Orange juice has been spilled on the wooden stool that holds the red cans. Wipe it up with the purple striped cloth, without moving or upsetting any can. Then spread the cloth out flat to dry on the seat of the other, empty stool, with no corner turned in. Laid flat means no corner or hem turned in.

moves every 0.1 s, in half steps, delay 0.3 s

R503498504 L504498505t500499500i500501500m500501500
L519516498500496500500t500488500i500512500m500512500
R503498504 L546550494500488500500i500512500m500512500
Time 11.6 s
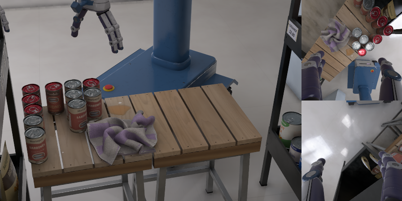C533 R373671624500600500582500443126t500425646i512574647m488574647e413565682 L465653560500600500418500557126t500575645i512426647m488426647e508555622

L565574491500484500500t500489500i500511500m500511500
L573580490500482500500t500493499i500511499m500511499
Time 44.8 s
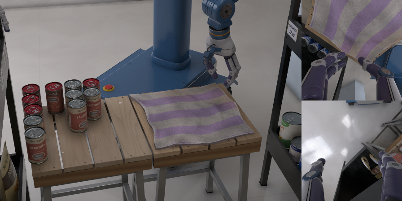C533 R372671623500600500582500443126t500425646i512574647m488574647e413565682 L557694581513599507423506564030t500524646i512477647m488477647e591574614

L462420442493478510500
L465424446494478508500
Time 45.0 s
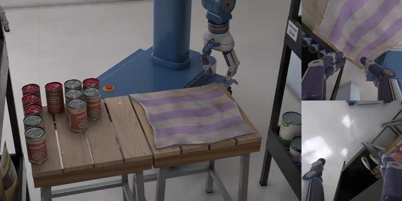C533 R372670623500600500582500443126t500425646i512574647m488574647e413565682 L552685573507600505418503557048t500533646i512468647m488468647e590570615

L480450469495486504500
L498482495
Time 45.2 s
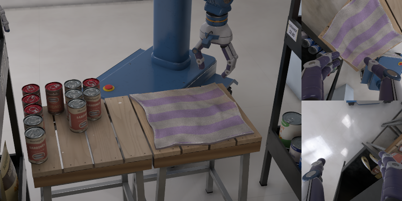C533 R372670623500600500582500443126t500425646i512574647m488574647e413565682 L547677566503600503413501550059t500539646i512462647m488462647e587566615

L508496506
hold
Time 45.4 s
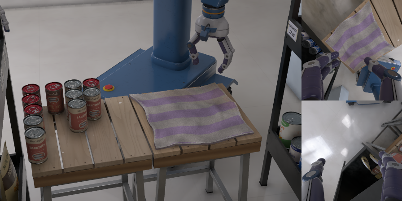C533 R372671623500600500582500443126t500425646i512574647m488574647e413565682 L542669560500600501410500543061t500540646i512462647m488462647e581559614

hold
hold
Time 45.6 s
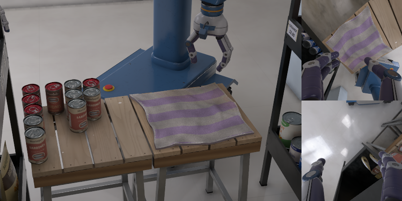C533 R372671623500600500582500443126t500425646i512574647m488574647e413565682 L542669559500600500410500543061t500540646i512462647m488462647e581559614

hold
L509498509
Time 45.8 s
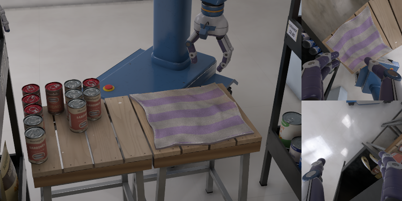C533 R372670623500600500582500443126t500425646i512574647m488574647e413565682 L542669559500600500410500543061t500540646i512462647m488462647e581559614

hold
hold
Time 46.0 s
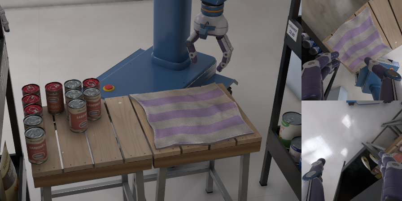C533 R372670623500600500582500443126t500425646i512574647m488574647e413565682 L542669559500600500410500543061t500540646i512462647m488462647e581559614

hold
hold
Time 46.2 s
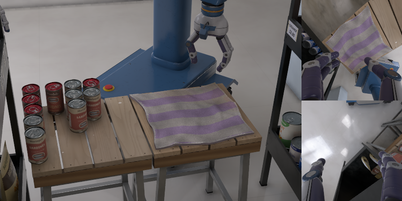C533 R372670623500600500582500443126t500425646i512574647m488574647e413565682 L542669560500600500410500543061t500540646i512462647m488462647e581559614

hold
hold
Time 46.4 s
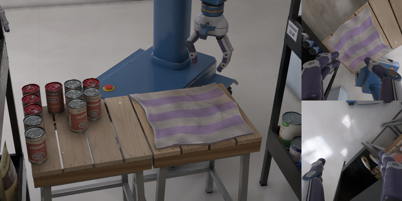C533 R372671623500600500582500443126t500425646i512574647m488574647e413565682 L542669560500600500410500543061t500540646i512462647m488462647e581559614

hold
hold
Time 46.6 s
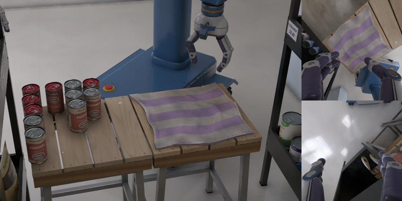C533 R372670623500600500582500443126t500425646i512574647m488574647e413565682 L542669560500600500410500543061t500540646i512462647m488462647e581559614

hold
hold
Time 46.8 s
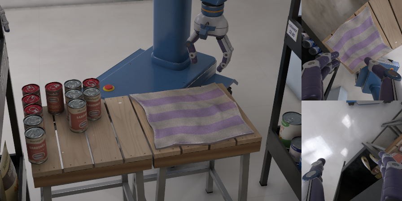C533 R372671623500600500582500443126t500425646i512574647m488574647e413565682 L542669560500600500410500543061t500540646i512462647m488462647e581559614

hold
hold
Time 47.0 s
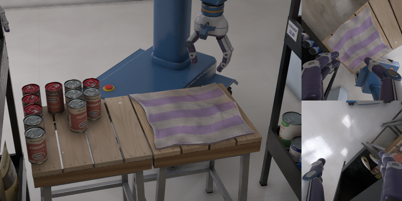C533 R372670623500600500582500443126t500425646i512574647m488574647e413565682 L542669560500600500410500543061t500540646i512462647m488462647e581559614

hold
hold
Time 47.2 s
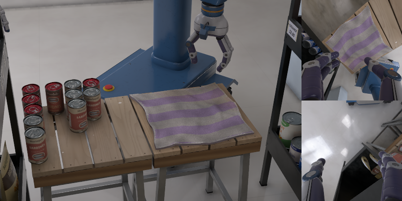C533 R372670623500600500582500443126t500425646i512574647m488574647e413565682 L542669560500600500410500543061t500540646i512462647m488462647e581559614

hold
hold
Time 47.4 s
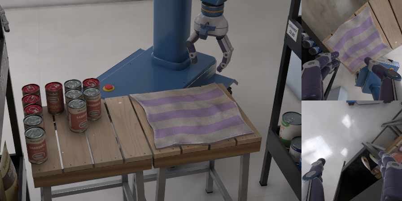C533 R372670623500600500582500443126t500425646i512574647m488574647e413565682 L542669560500600500410500543061t500540646i512462647m488462647e581559614

hold
hold
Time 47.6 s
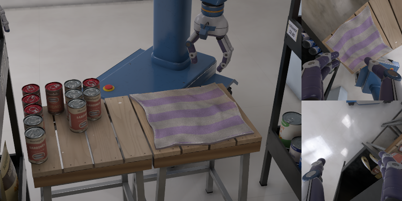C533 R372670623500600500582500443126t500425646i512574647m488574647e413565682 L542669560500600500410500543061t500540646i512462647m488462647e581559614

done
